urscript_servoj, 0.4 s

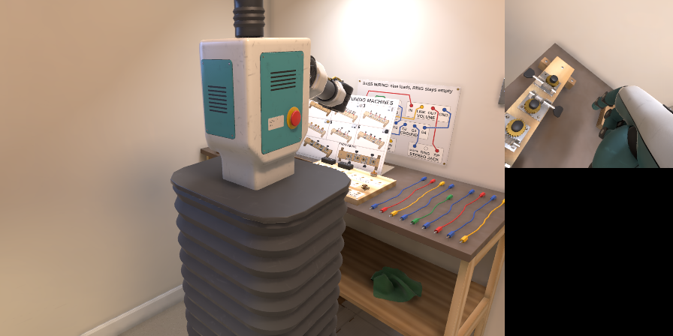R joints 11 71 86 68 -62 2, 463 -608 176, 0 0 -100, 99 -11 1, 72, tips 15 -12 123, 15 105 123, 7 44 74, -9 40 66, -22 39 60. Torso joints 394. Base. Camera -534 557 510, 64 -69 -35, -73 -68 -2
servoj([0.1981, 1.2332, 1.4932, 1.1903, -1.0781, 0.0382])
rq_move(65)
set_thumb([0.015, -0.012, 0.123])
set_index([0.015, 0.105, 0.123])
set_middle([0.007, 0.044, 0.074])
set_ring([-0.009, 0.040, 0.066])
set_little([-0.022, 0.039, 0.060])
set_torso([0.394])
set_base([0.000, 0.000, 0.0000])

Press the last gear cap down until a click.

halt
